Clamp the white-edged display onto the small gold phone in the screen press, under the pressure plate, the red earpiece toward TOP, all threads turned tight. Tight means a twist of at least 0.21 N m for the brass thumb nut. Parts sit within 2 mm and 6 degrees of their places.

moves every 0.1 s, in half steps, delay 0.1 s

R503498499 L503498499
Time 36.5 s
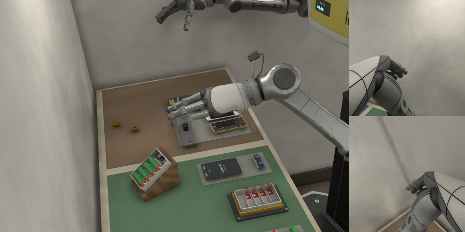C535 R484657620443549434420487559104t509490633i525612635m507613635r489613631e617661650 L496647462427559535564540565104t509510633i525388635m507387635r489387631e617676431

B499505505
B496516518
B492531535
B489544550
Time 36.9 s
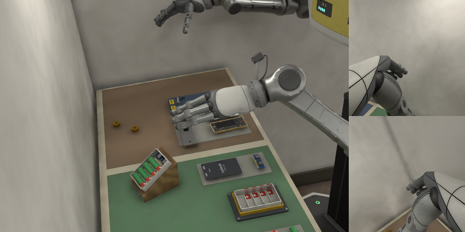C535 R483658613446549432418488556104t509490633i525612635m507613635r489613631e616661647 L500647456426559532562541567104t509510633i525388635m507387635r489387631e621676428

B487552559
B486554562
B486550557
B489541547
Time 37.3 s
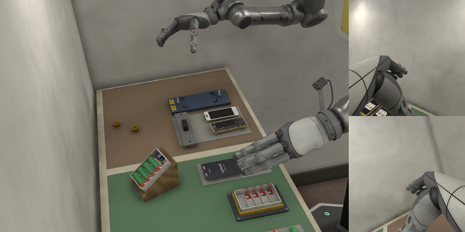C535 R489656566458549424410487541104t509490633i525612635m507613635r489613631e612662627 L533648414421559519549540578104t509510633i525388635m507387635r489387631e653676412

B493528533
B497513516
hold
hold
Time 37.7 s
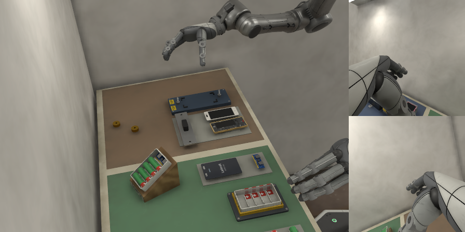C535 R493656547464549421407487534104t509490633i525612635m507613635r489613631e611661615 L550647400420558513543540581104t509510633i525388635m507387635r489387631e673676405

hold
hold
hold
hold
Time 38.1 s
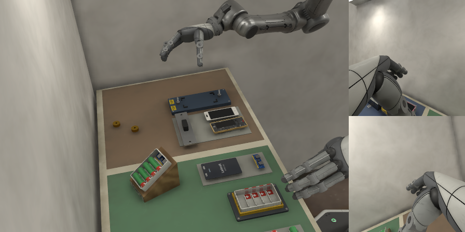C535 R492657548464549421407487534104t509490633i525612635m507613635r489613631e611661615 L548647401420559513543540581104t509510633i525388635m507387635r489387631e673676405

hold
hold
hold
hold
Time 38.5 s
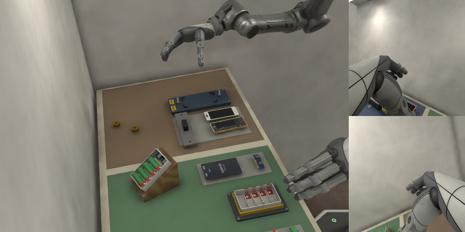C535 R492657548464549421407487534104t509490633i525612635m507613635r489613631e611661615 L548647401420559513543540581104t509510633i525388635m507387635r489387631e673676405

Rr500499500
Rr499481501
Rr499449488
Ri501500500r500434456
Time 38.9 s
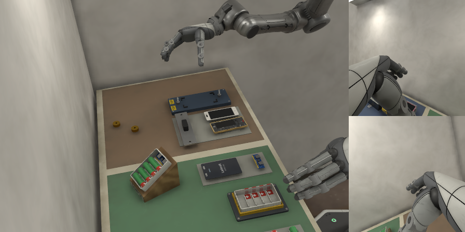C535 R492657548464549421407487534104t509490633i525612635m507613635r488601632e611661615 L548647401420559513543540581104t509510633i525388635m507387635r489387631e673676405

Rr501453446
Rr502482458
hold
Rr501499493
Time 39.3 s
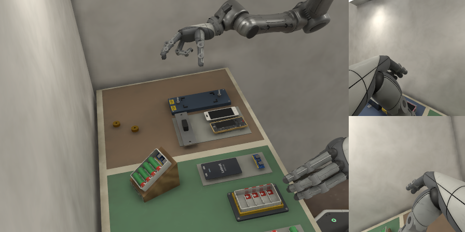C535 R492657548464549421407487534104t509490633i526612635m507613635r489543578e611661615 L548647401420559513543540581104t509510633i525388635m507387635r489387631e673676405

R504498500t500503501i500498501m500499500r500501495
R509504501508496507500t501507501i500495501m500495500r500501496
R516514500517492515500t502510501i500491501m500492500
R526524499529484525500t502511500i500492499m500490500
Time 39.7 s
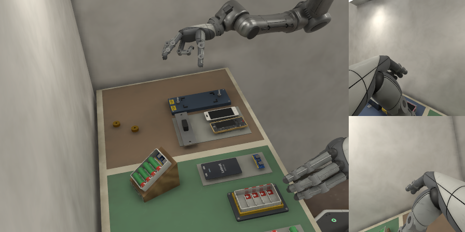C535 R493658548464551422407483532097t509495634i526606637m507610635r489544571e612661615 L548647401420559513543540581104t509510633i525388635m507387635r489387631e673676405

R536534498539478533500t501509499i500497498m500489500
R542540500544472539500t501509500m500489500
R542544500549468539500t501504500i500497499m500495500
R542546500552464538500t501504500i500496500m500495500
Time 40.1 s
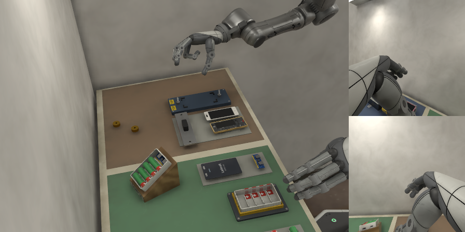C535 R500666549462564433411454507075t511507634i526600635m506596635r490544571e619656619 L548647401420559513543540581104t509510633i525388635m507387635r489387631e673676405

R542548500551462535500i500495500m500497500
R542548500550460533500i500495500
R544548501552460529500t500501500i500499500
R542548500552458527500t500508500i500497500m500496500r500500499
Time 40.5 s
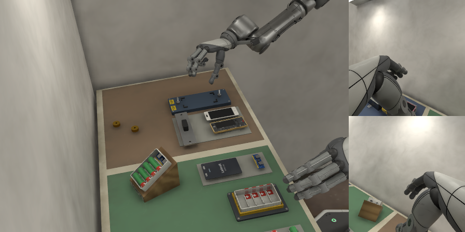C535 R509677549460576450430439463067t512510634i525594635m506593635r490544571e619644628 L548647401420559513543540581104t509510633i525388635m507387635r489387631e673676405

R543548498553456525500t500499500m500499500r499500500
R543548498553454520500t500498500
R542548500553454516500r500500501
R542550500553452513500
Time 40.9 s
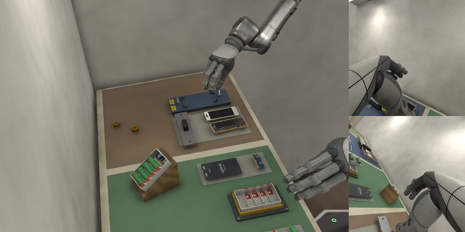C535 R517689550459585469459452422065t512510634i525592635m506591635r489544571e611630636 L548647401420559513543540581104t509510633i525388635m507387635r489387631e673676405

R540550499554452511500
R542552497553452509500
R540554496552452506500
R536554498547456503500
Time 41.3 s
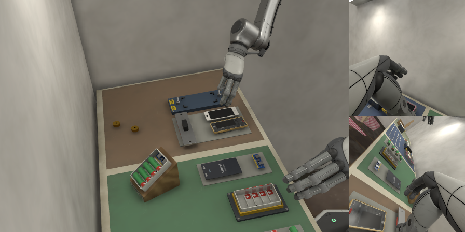C535 R526701550458590489494485401066t512509634i525592635m506592635r489544572e592614641 L548647401420559513543540581104t509510633i525388635m507387635r489387631e673676405

R531552500542462500500
R522548502529474499500
R512540503515488498500
R506524501505496499500
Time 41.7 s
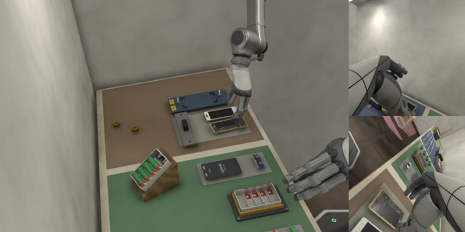C535 R531712551458591503518511402066t512509634i525592635m506592635r489544572e568605635 L548648400420559513543540581104t509510633i525388635m507387635r489387631e673676405

hold
hold
hold
hold
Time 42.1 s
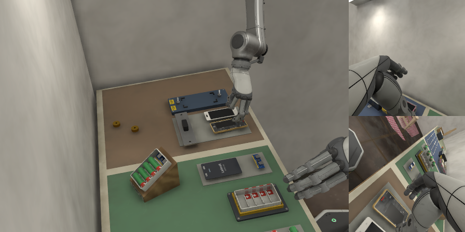C535 R532714551458591503519513403066t512509634i525592635m506592635r489544572e566607634 L548647401420559513543540581104t509510633i525388635m507387635r489387631e673676405

R503498499
R505498499
R505496499
hold
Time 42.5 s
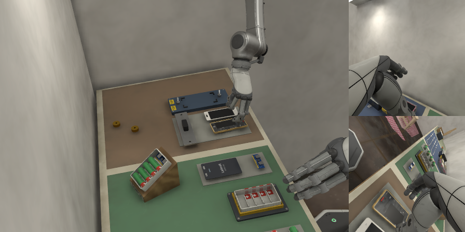C535 R532714551458591503519512403066t512509634i525592635m506592635r489544572e565607634 L548647401420559513543540581104t509510633i525388635m507387635r489387631e673676405

hold
hold
R501500498500500493500
R498504499499500486500
R492508498497500477500
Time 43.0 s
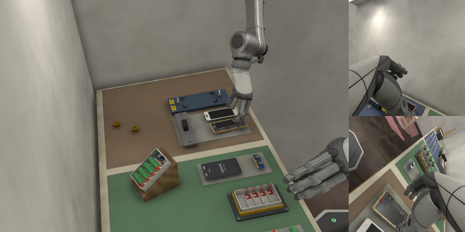C535 R532714551460592503519512403066t512509634i525592635m506592635r489544572e564606633 L548647401420559513543540581104t509510633i525388635m507387635r489387631e673676405

R488510497497500470500
R488514497498500468500
R488516497498500468500
R488520500497500470500
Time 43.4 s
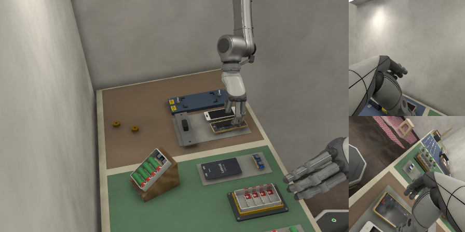C535 R530718550479598502521506403066t512509634i525592635m506592635r489544572e551601627 L548647401420559513543540581104t509510633i525388635m507387635r489387631e673676405

R490522501498500473500
R496524500500500481500
R498522499500500488500
R502520501
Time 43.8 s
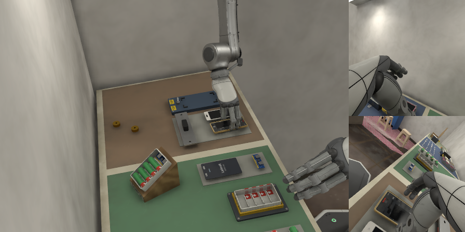C535 R528723550498600500522501402066t512509634i525592635m506592635r489544572e540601618 L548647401420559513543540581104t509510633i525388635m507387635r489387631e673676405

R503514499
R504508500
R503502499500500500500
hold
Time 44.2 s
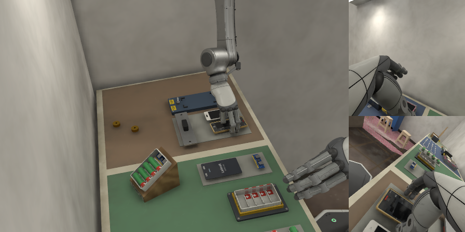C535 R528726550500600500522500402066t512509634i525592635m506592635r489544572e539604617 L548647401420559513543540581104t509510633i525388635m507387635r489387631e673676405

hold
R497498501
R495500501t500502500i500498500m500498500
Rt501505500i500495500m500495500
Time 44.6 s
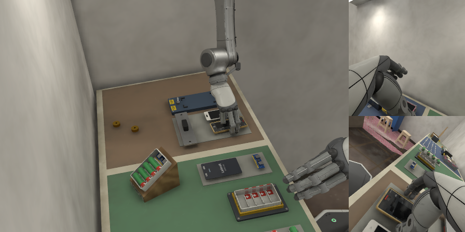C535 R528727550500600500522500402066t512509634i525592635m506592635r489544572e538604617 L548647401420559513543540581104t509510633i525388635m507387635r489387631e673676405

hold
Rt501505500i500495500m500495500
Rt501504500i500495500m500495500
Rt500499500i500495500m501500500
Rt500504500i500499500m500499500r500500499
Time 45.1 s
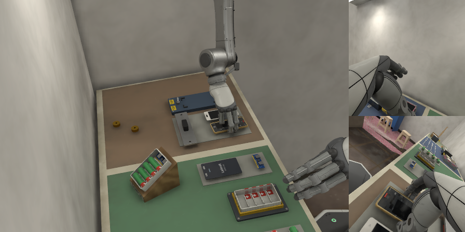C535 R527727550500600500522500402057t513513634i525586636m506586636r489544572e538604616 L548647401420559513543540581104t509510633i525388635m507387635r489387631e673676405

Rt501509499i500498499m500497499r500500497
R503496499t501514499i500497500m500495499
R503484499t501512499r500500497
R502472501t501512499i499493500m500493499r500500497
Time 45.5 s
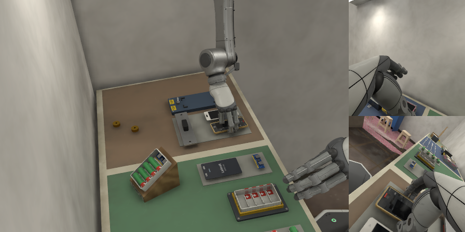C535 R527727550500600500522500402055t513515634i526586635m507586635r489544569e538604616 L548647401420559513543540581104t509510633i525388635m507387635r489387631e673676405

R501460503500506500500t501512499r500500497
R499454506500514500500t501512499i499493499r500500497
R497456512499528502500t501512499r500501497
R496464519499538502500t501512499r500501497
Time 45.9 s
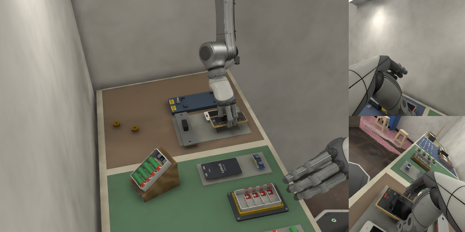C535 R526719550500600500517500401054t513515634i525586636m507586636r489544566e540597618 L548647401420559513543540581104t509510633i525388635m507387635r489387631e673676405

R494474525501546503500t501513499r500501497
R490482524501552503500t501513499r500501497
R488486528500558504500t501513499
R487486529498562503500t501513499r500501498
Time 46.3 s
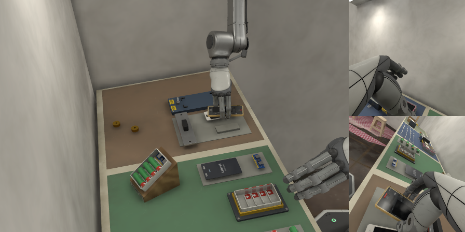C535 R525714554500600500485500401054t513515634i525585635m507585636r489545562e554597629 L548647401420559513543540581104t509510633i525388635m507387635r489387631e673676405

R487488534498564503500t501513499e622564546
R485492533500564504500t501513499e620576530
R486494531500566504500t501513499r500501500e619588516
R486496531498566503500t501513499e615590504
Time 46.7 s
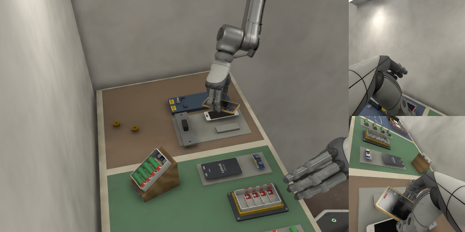C535 R521711561498600499443498418054t513515634i525585635m507585636r489546560e578610638 L548647401420559513543540581104t509510633i525388635m507387635r489387631e673676405

R486496531497566505500t501513499e608596488
R486496531497566505500t501513498i500495499
R487498529498566503500t501513498
R487498529498564503500t501513499
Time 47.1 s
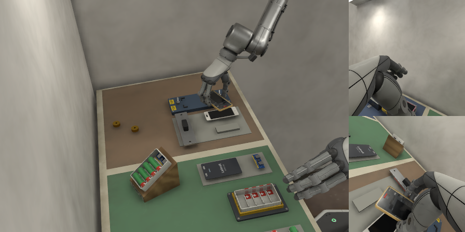C535 R517711568496600498411496454054t513515634i526585635m507585636r489547560e600628637 L548647401420559513543540581104t509510633i525388635m507387635r489387631e673676405

R487500529498564503500t500512499i499494500
R485500528498566503500t500512499
R485500528496566502500t501513499e527582439
R488500528496566502500t501513498e514576438
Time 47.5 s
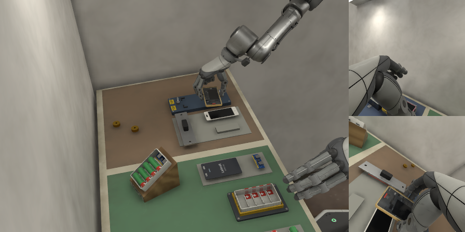C535 R514711575494600498400494500055t513515634i526585636m507586636r489547560e613647627 L548647401420559513543540581104t509510633i525388635m507387635r489387631e673676405

R487502529496566502500t500513498e504574435
R485502528496564502500t500512498
R486502527496564502500t500512499
R486504527495566501500t500512499
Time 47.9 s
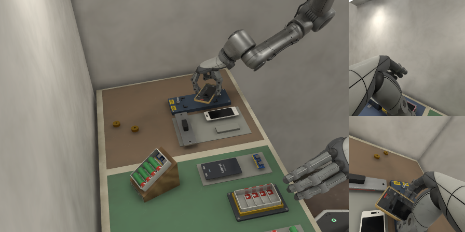C535 R510711581492600498411494546054t513515634i525585636m507586636r489547560e615662614 L548647401420559513543540581104t509510633i525388635m507387635r489387631e673676405

R486506527495566501500t500512499e464558432
R484506526496564500500t500513499e456550434
R486510527496564500500t500513499e454544433
R486514527495562501500t500513499e453538434
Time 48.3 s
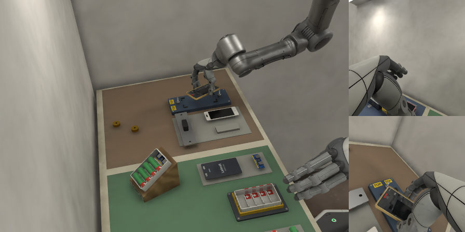C535 R507712588490599497442496582055t513515634i525585636m507585636r489547560e609674600 L548647400420559513543540581104t509510633i525388635m507387635r489387631e673676405

R489520522496552502500t500513498e457532444
R491528515497540501500t500513498e465524453
R495532509498526499500t500513498e477514468
R500532504500514500500t500512499e490508482
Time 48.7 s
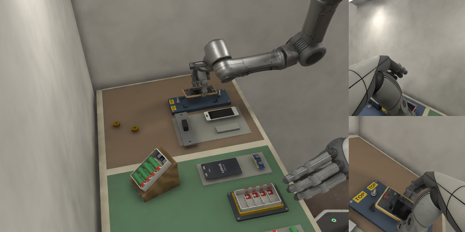C535 R504717593488599497477500597054t513515634i525585636m507586636r489547560e601680588 L548647401420559513543540581104t509510633i525388635m507387635r489387631e673676405

R503522499t500512499
Rt500512499
Rt500513499
Rt500513499
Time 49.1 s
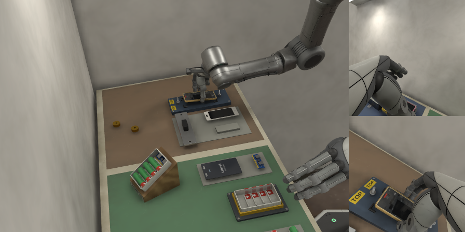C535 R503722593488599498483500599055t513515634i525585636m507585636r489547560e600682586 L548647401420559513543540581104t509510633i525388635m507387635r489387631e673676405

Rt500513499
R500500500t500513498
R499502502t500513498
R498504503499502502500t500513498
R498506503t500512499
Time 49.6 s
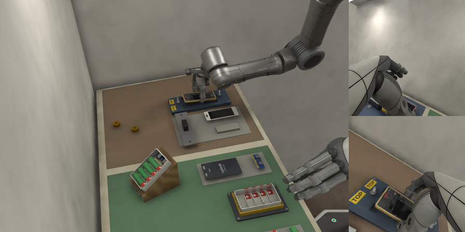C535 R503722593488599498483500599054t513515634i525585636m507586636r489547560e600682586 L548647401420559513543540581104t509510633i525388635m507387635r489387631e673676405

R499506502t500512499
R500504500502500501500t500512499
R503502499t500513499
R504500500501500498500t500513499
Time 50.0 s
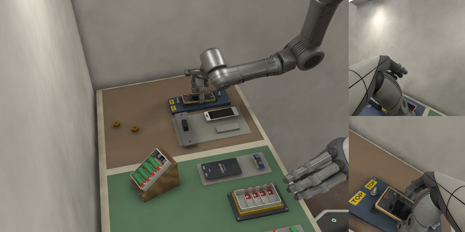C535 R502724594487599498484500599055t513515634i525585636m507585636r489547560e600682585 L548647401420559513543540581104t509510633i525388635m507387635r489387631e673676405

R504500500501500494500t500513499
R503500499501500494500t500513498
R503500499500500496500t500513498
Rt500513498
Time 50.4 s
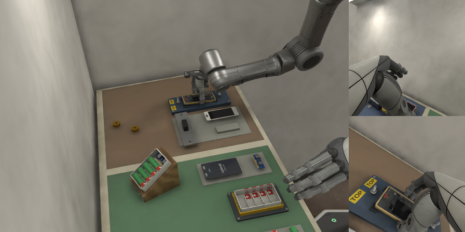C535 R503725594491600499484499599055t513515634i525585636m507585636r489547560e598682585 L548647401420559513543540581104t509510633i525388635m507387635r489387631e673676405

Rt500512499
Rt500512499
Rt500511499i500495499m500494499
Rt500505500i500498500m500498500
Rt500501500i500501500m500501500
